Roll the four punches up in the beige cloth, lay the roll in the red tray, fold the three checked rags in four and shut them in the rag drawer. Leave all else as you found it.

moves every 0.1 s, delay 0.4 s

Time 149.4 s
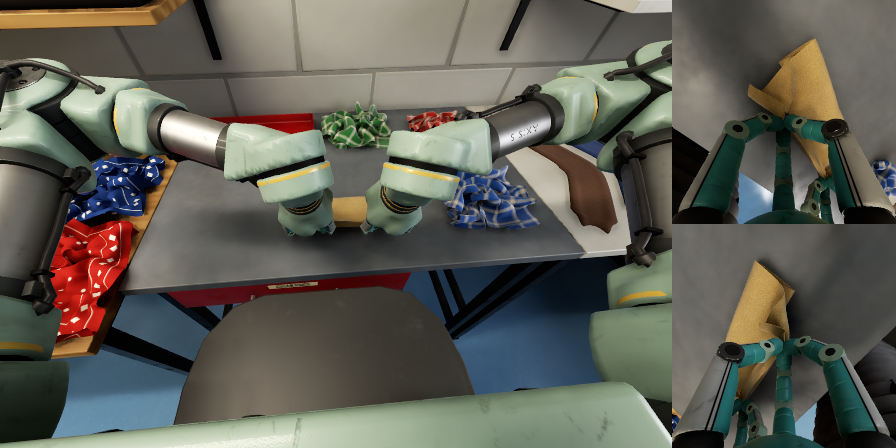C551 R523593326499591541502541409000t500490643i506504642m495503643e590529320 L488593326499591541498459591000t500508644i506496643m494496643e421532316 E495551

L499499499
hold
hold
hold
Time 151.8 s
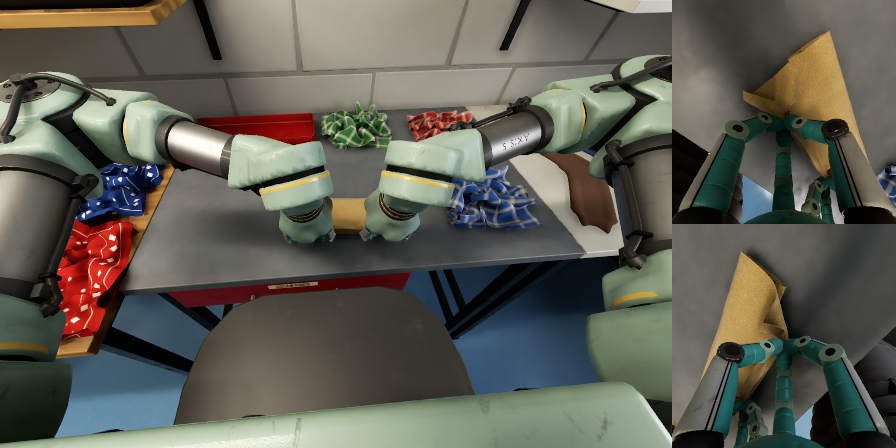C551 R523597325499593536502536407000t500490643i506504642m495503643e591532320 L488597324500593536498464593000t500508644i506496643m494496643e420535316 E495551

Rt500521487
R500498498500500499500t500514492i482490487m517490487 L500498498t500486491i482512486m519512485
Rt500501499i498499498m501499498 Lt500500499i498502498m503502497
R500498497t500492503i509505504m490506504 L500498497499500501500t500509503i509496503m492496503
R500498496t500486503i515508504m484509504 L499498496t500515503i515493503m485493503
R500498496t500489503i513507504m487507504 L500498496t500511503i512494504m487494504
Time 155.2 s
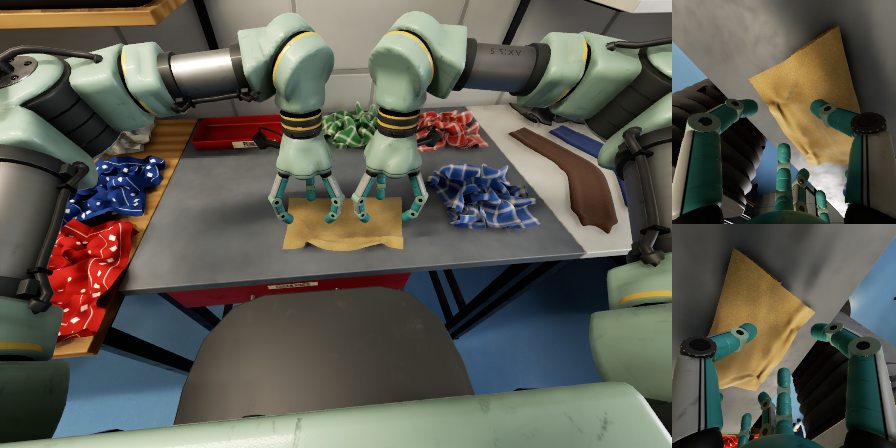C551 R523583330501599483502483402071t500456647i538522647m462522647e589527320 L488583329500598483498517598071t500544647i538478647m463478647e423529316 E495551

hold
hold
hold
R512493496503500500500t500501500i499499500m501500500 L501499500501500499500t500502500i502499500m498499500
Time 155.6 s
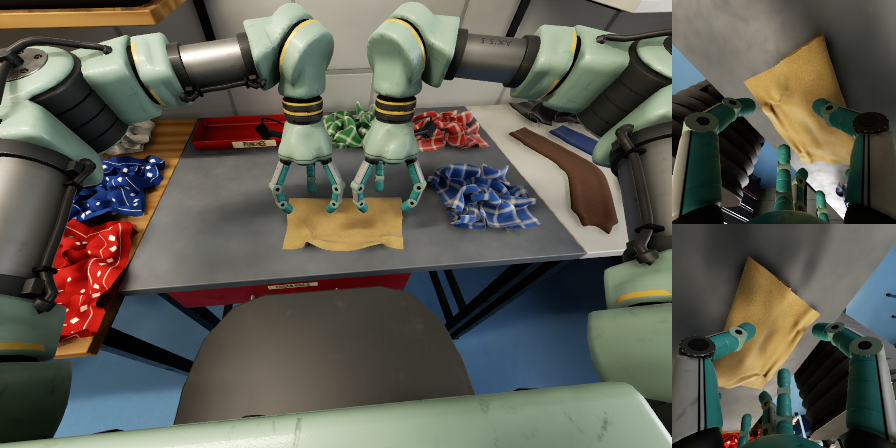C551 R523582333501598479502479402073t500456647i538522647m462522647e588527320 L488582333500598479498521598073t500545647i539478647m462478647e424529316 E495551

R524486494505500500500 L502499501503500499500t500504500i503498500m496498500
R535481492507501500500t500505499i493496499m507496499 L504500502504500500500
R539481491507501500500t500503500i497498500m503498500 L506500502505500500500t500503500i503498500m497498500
R539482491507501500500t500507499i491495498m509495498 L507501502505500500500t500503500m497498500
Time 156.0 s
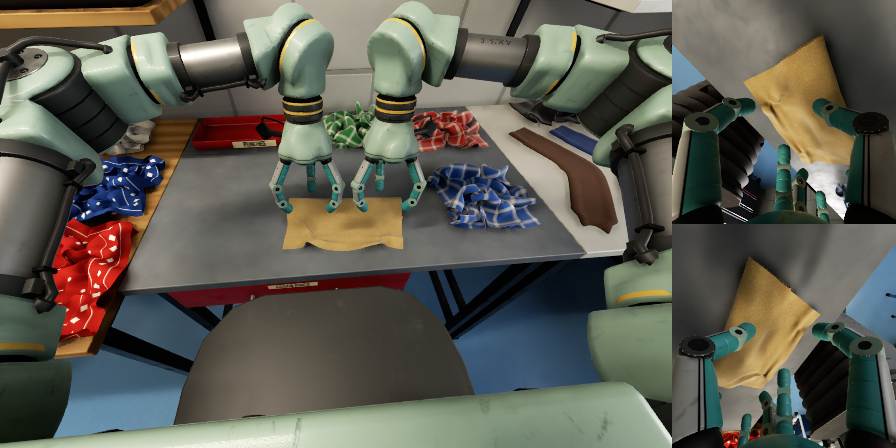C551 R523582333501598479502479402073t500456647i538522647m462522647e589527320 L488582333500598479498521598073t500545647i539478647m462478647e424529316 E495551

R539484491506500500500t500502500i499500500m500499500 L507501502504500500500t500504500i503498500m496498500
R538486491505500500500t500503499i496497499m504497499 L508502502504500500500
R539488491504500500500t500499501i501500501m499500501 L508502502504500500500t500504500i504498500m497498500
R539491491504500500500t500503500i496498500m504498500 L509502502505500500500
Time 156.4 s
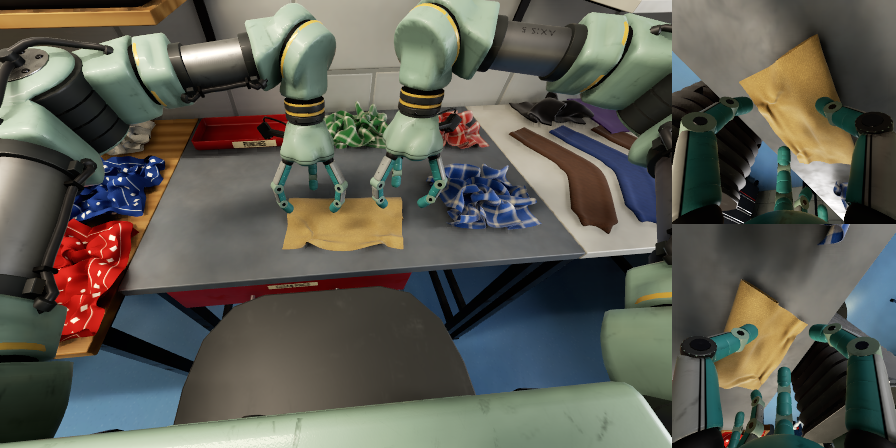C551 R534577332500599486502486401064t500459646i534520647m466520646e601523313 L490582334500599484498516599081t500549647i542476647m458476647e425529316 E495551

R539492491504500499500t500502501i500500501m500500501 L510503502504500499500t500503500i504498500m497498500
R539494491503500499500t500504499i495497499m505497499 L511504501504500499500
R538494491503500499500t500509498i489493497m511494497 L512505501504500500500t500503500i503498500m496498500
R538495491503500500500t500502500i498499500m502499500 L513506501504500500500
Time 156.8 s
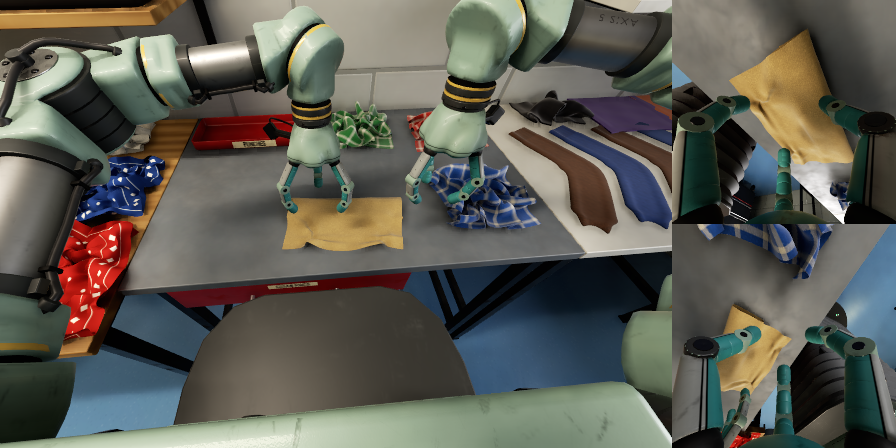C551 R547573329500600492502492400057t500462646i531518646m469518646e612521304 L492583335500599488498512599089t500553647i545474647m455474647e427529317 E495551

R539495490503500500500t500506499i494496498m506497498 L514508501504500500500t500504500i503498500m496498500
R539496490t500499502i504503502m496503502 L515509502504500500500
R539496490502500500500t500501501i502501501m498501501 L516510501504500500500t500504500i503498500m497498500
R538496490502500499500t500501500i499499500m502499500 L517510501504500500500
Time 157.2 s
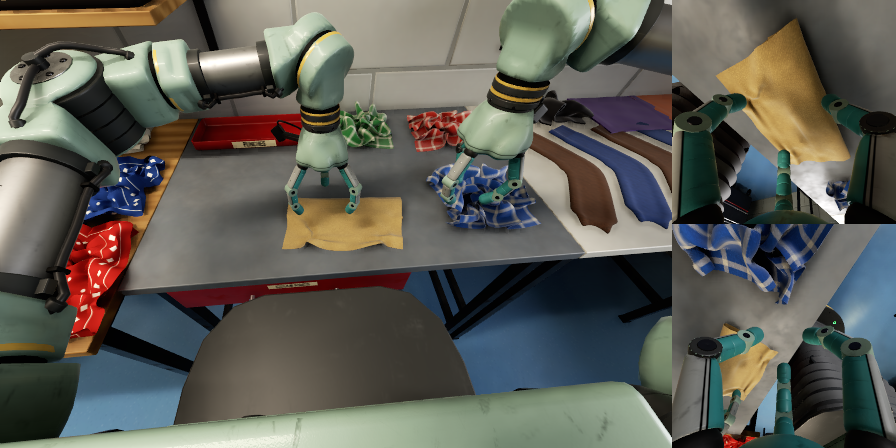C551 R560571327500600496502496400042t500469645i524514645m476514645e622522294 L496585336500600493498507600096t500556647i549472647m451472647e430530318 E495551

R537497490t500501500i501501501m499500501 L517510501504500500500m499499499
R526498492 L512507500i501499499
Rm498501501
Rt500499500
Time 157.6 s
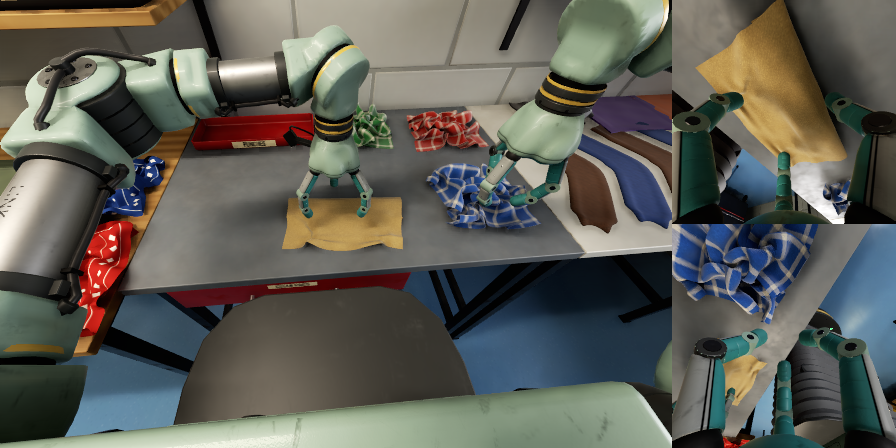C551 R573570324500600499501499400044t500470647i525515646m474515646e630525283 L501588337500600497498503600104t500560647i552470647m448470647e434532319 E495551

R499498499500500500500
R499498499
hold
Lt500502499i502499500m497499500
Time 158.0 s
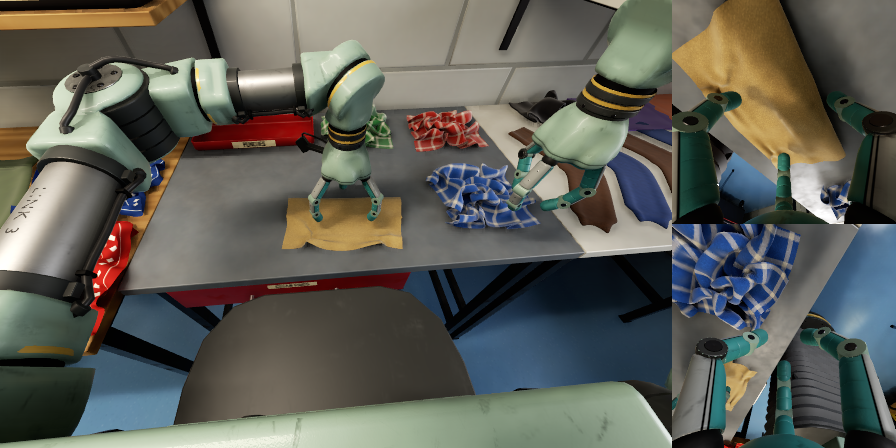C552 R583577321500600500502500400044t500470646i526515647m474515647e636534278 L507598337500600500498500600106t500561647i553469646m447469646e439541318 E495551

L500499497
Lt500504500i504498500m496498500
L499500496m497498500
L499500496t500505500i505497500m496497500
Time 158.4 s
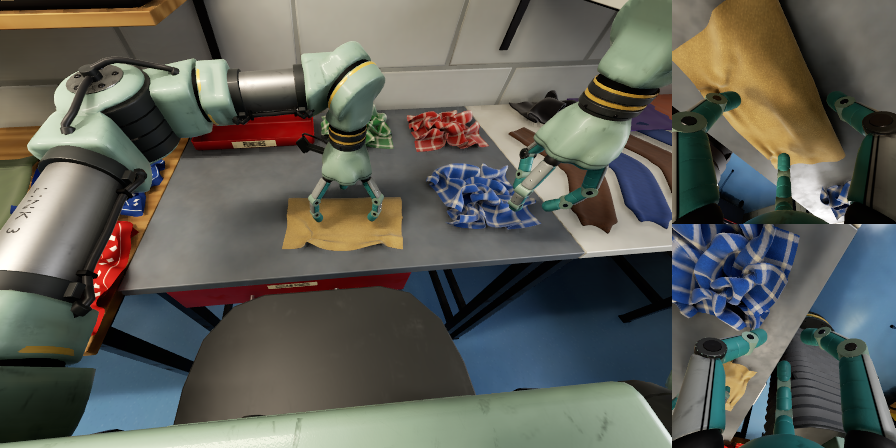C551 R581570322500600500501500400044t500470646i526515647m474515647e634526278 L505591338500600500498500600106t500561647i553469646m447469646e437533319 E495551

L499500495
L500500496t500505500i505497500m496497500
L500501496m497498500
L499501497t500505500i504498500m495498500
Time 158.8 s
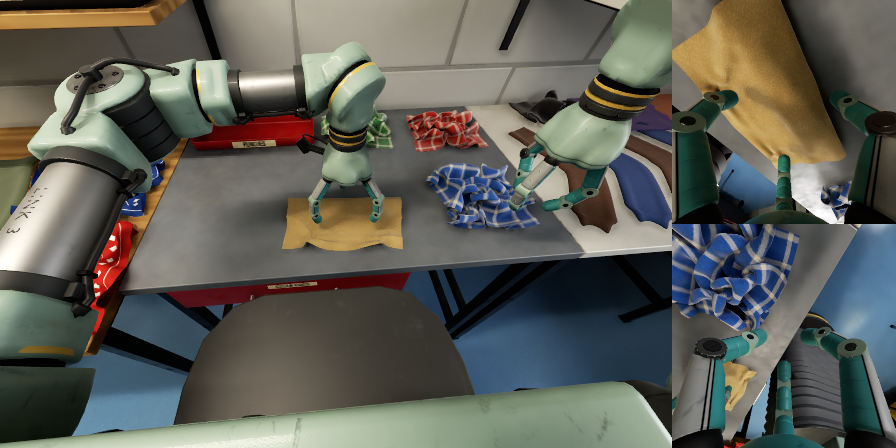C551 R581570322500600500501500400044t500470646i526515647m474515647e633526278 L505591337500600500498500600115t500566647i557467646m443467646e437534319 E495551

L499502497
L499502498
L499503499
L499503499
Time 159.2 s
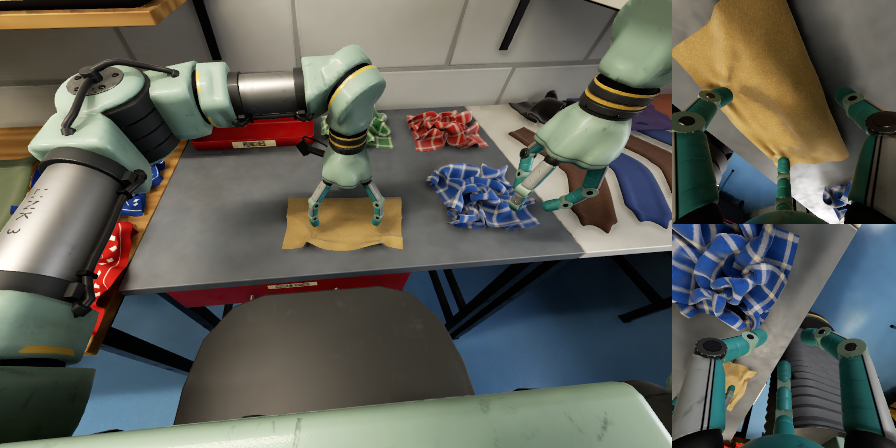C551 R581570322500600500501500400044t500470646i526515647m474515647e633526278 L505592336500600500498500600126t500571647i562464647m439464647e437534319 E495551

L499504499
L499505499
L499507499
L499508499
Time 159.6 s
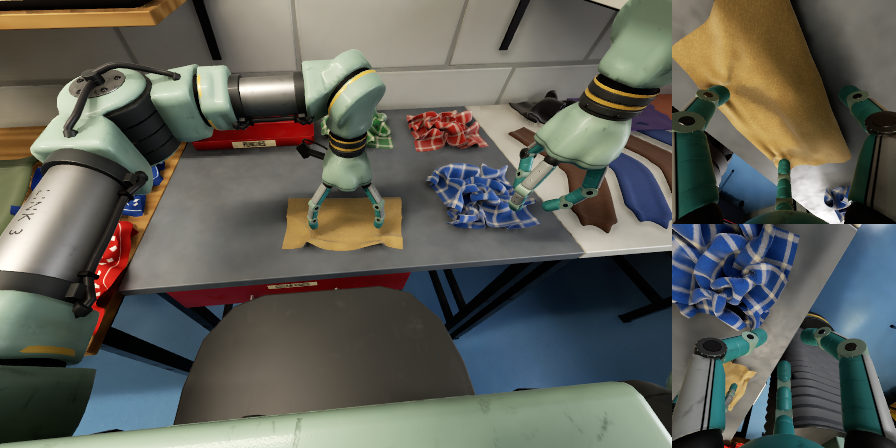C551 R581570322500600500501500400044t500470646i526515647m474515647e633526278 L505593336500600500498500600132t500574646i564463646m436463646e437535319 E495551

L499508499
L499507499
hold
hold
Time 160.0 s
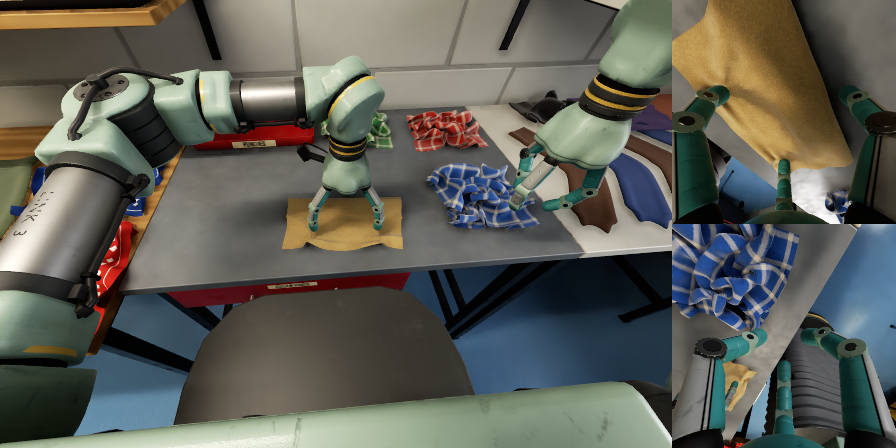C551 R581570322500600500501500400044t500470646i526515647m474515647e633526278 L505595336500600500498500600132t500574646i564463646m436463646e437536319 E495551

hold
hold
Lt500489500i492504500m508504500
Lt500485500i489506500m511506500
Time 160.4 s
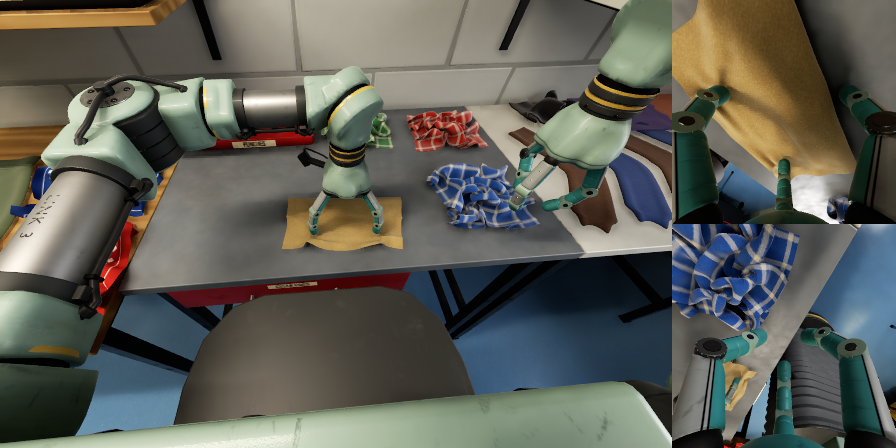C551 R581570322500600500501500400044t500470646i526515647m474515647e633526278 L505598336500600500498500600132t500574646i564463646m436463646e437538320 E495551

Li489506500m511506500
Li490506500m511506500
Lt500496500i495503500m509505500
Lt500496500i496503500m505502500
Lt500493500i496503500m503502500
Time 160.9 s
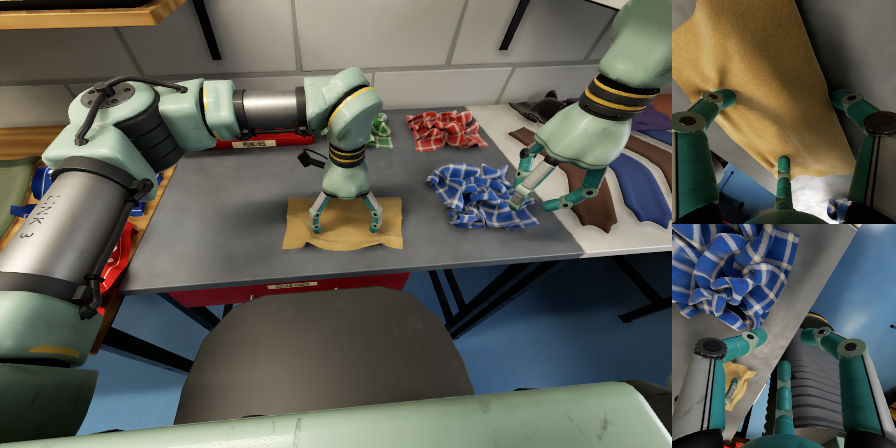C551 R581570322500600500501500400044t500470646i526515647m474515647e633526278 L505598336500600500498500600109t500562646i554468646m445469646e437538320 E495551

Lt500500501i496503500m504502500
Lt500492501i487508499m514508499
Lt500485500i478512497m523513497
Lt500496499i501499500m497499500
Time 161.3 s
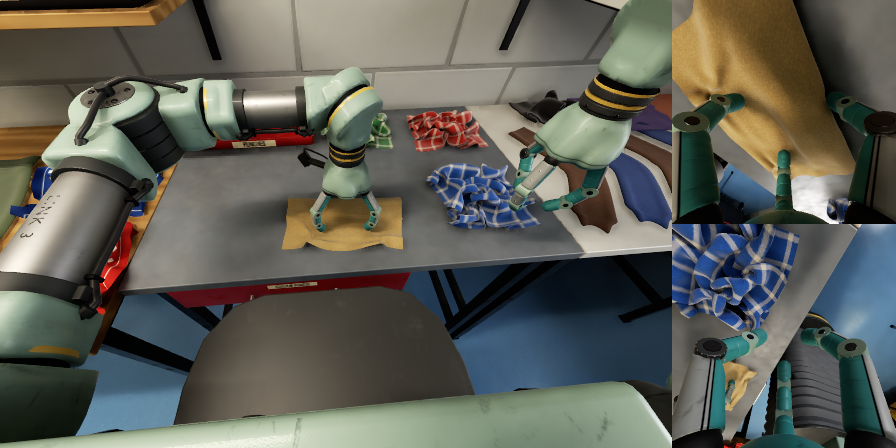C551 R581570322500600500501500400044t500470646i526515647m474515647e633526278 L505598336500600500498500600097t500559646i548472646m453473647e437538320 E495551

Lt500498499m490494501
hold
hold
hold
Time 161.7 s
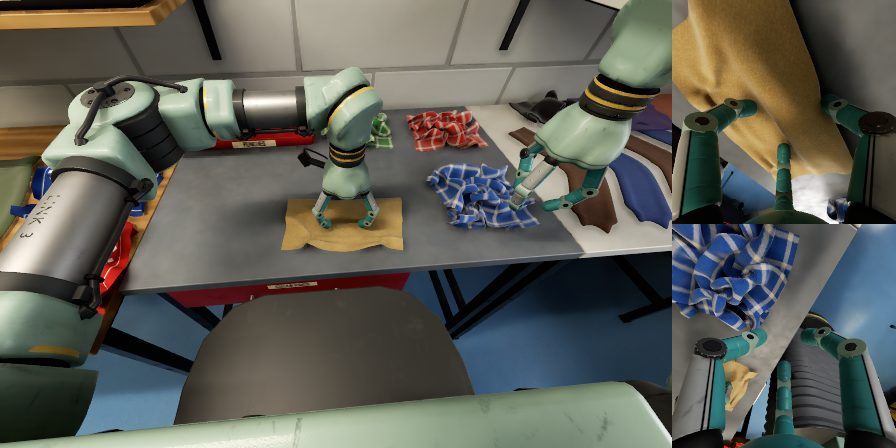C551 R581570322500600500501500400044t500470646i526515647m474515647e633526278 L505598336500600500498500600067t500550647i533481645m468482645e437538320 E495551

Li501499500
Lt500491500i492504500m507505500
Lt500488500i489506500m510506500
Lt500488500m510506500
Lt500488500i490506500m511506500
Lt500501500i490506500m510507500
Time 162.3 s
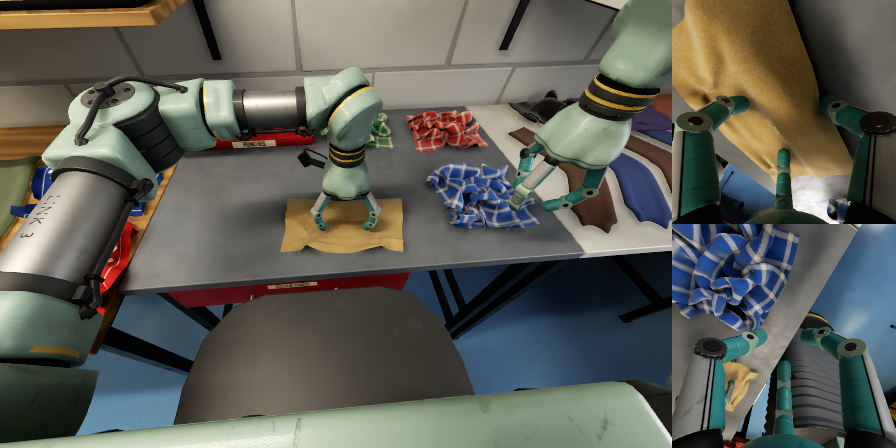C551 R581570322500600500501500400044t500470646i526515647m474515647e633526278 L505598336500600500498500600087t500552646i545474646m455474647e437538320 E495551

Lt500496499i497503499m503503499
Lt500487498i490508497m510508497
Lt500479496i484511493m517512493
Lt500477495i481513492m519513492
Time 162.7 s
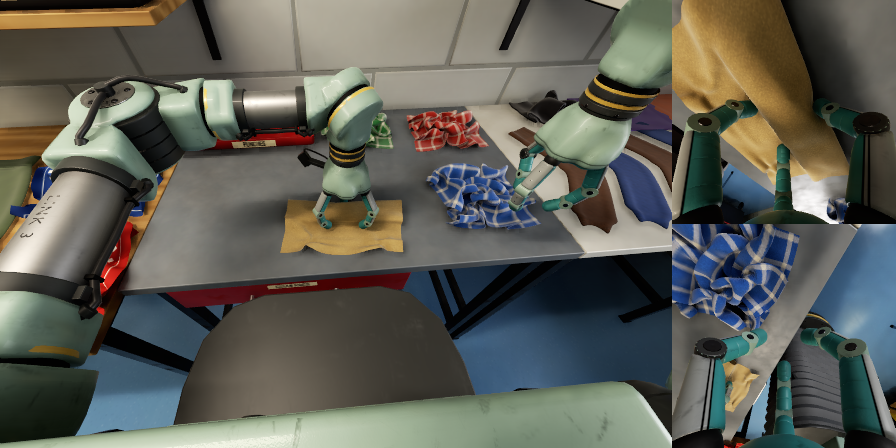C551 R581570322500600500501500400044t500470646i526515647m474515647e633526278 L505598336500600500498500600067t500545647i534479647m466478647e437538319 E495551

Li484513493m516513493
Li489511496m511512495
Lt500479495i491512496m509512496
Lt500481496
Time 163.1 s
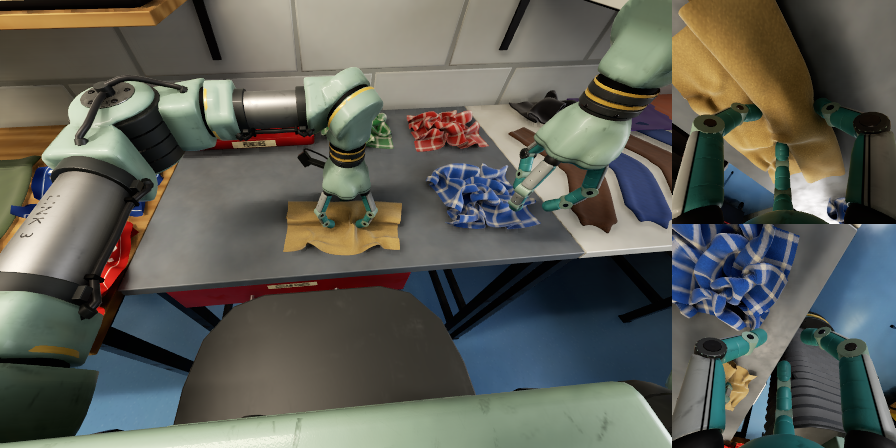C551 R581570322500600500501500400044t500470646i526515647m474515647e633526278 L505597336500600500498500600057t500546647i525481645m474480645e437538320 E495551

L499504499t500486497i499507500m501507500
Lt500488498i499505501m501504501
Lt500497501i503499503m497499503
Lt500499502i506498504m494498504
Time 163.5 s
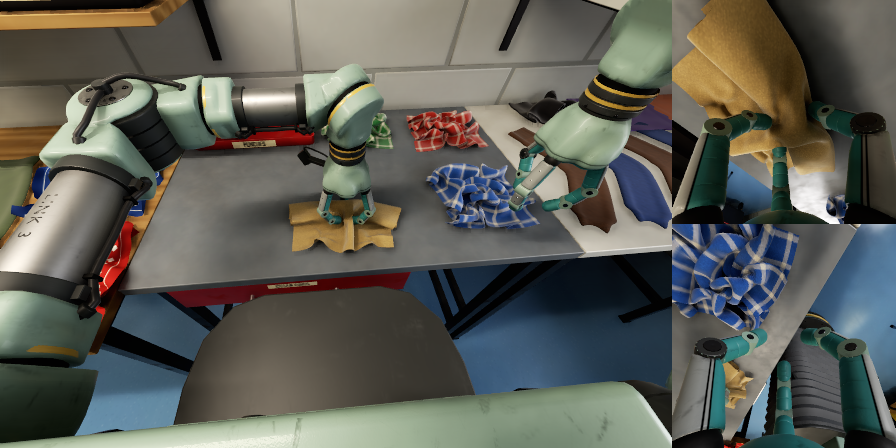C551 R575575324500600500501500400044t500470646i526515647m474515647e627531280 L499601338500600500499500600035t500536645i514486641m485485641e431542322 E495551

Lt500498501i505498503m495499503
Li504499503m497499503
Lt500496500i502499502
hold
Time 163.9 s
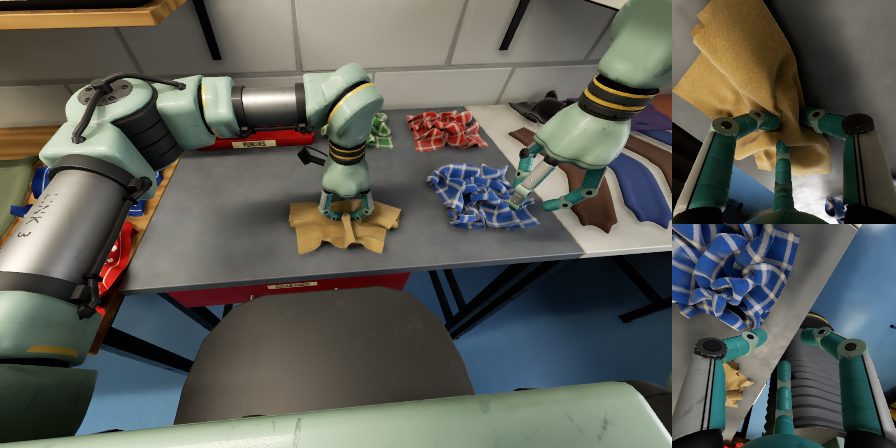C551 R581570322500600500501500400044t500470646i526515647m474515647e633526278 L505596336500600501498499600022t500527644i512492641m487491641e437537320 E495551

Lm498500502
L499503498i502499502m498499502
L499500499t500499500i506497503m494497503
L498497500t500504501i512493504m488494504
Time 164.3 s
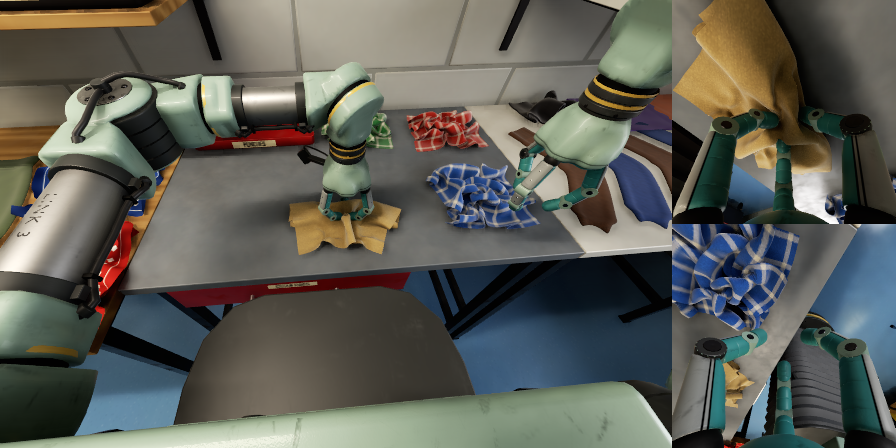C551 R576575324500600500501500400044t500470646i526515647m474515647e627531280 L500601339500600501499499600023t500527646i513492642m486491643e431542322 E495551

L498496500t500506501i514492504m486493504
L499497499499500500500t500507501i515492503m486493503
L499498499t500506500i514492502m487492501
Li513493501m489494500
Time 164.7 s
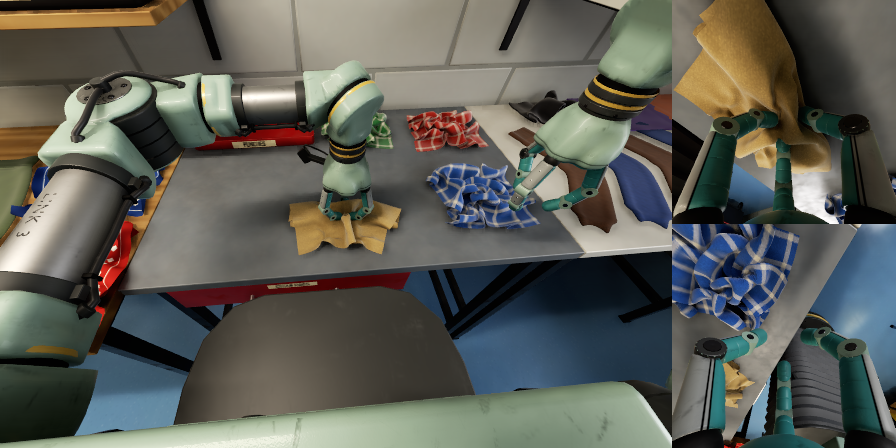C551 R576575324500600500501500400044t500470646i526515647m474515647e627531280 L499601339500600500499500600028t500527646i516490644m483490644e431541322 E495551

Li510494501m495497500
Lt500503500i510495500
Lm501500500
Lt500505500i506497500m499499500
